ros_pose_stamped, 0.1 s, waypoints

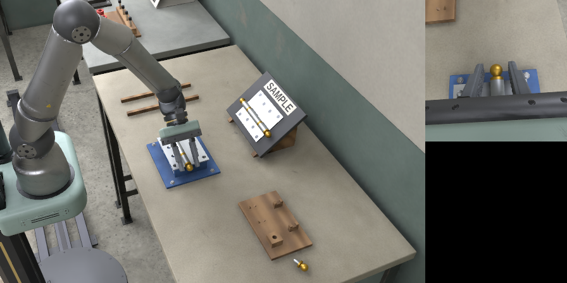R 434 -151 59, 1 -70 -72, -100 -2 0, 36. Base. Camera 133 -1073 1037, 28 68 -68, 93 -37 1
pose: {position: {x: 0.4336, y: -0.1514, z: 0.0594}, orientation: {x: 0.662, y: -0.648, z: 0.268, w: 0.264}}
gripper: {position: 0.0359}
base: {forward: 0.0000, left: 0.0000, turn_left: 0.000}

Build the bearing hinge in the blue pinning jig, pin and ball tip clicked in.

pose: {position: {x: 0.4510, y: -0.1966, z: 0.0887}, orientation: {x: 0.662, y: -0.652, z: 0.264, w: 0.260}}
base: {forward: 0.0000, left: 0.0006, turn_left: 0.000}
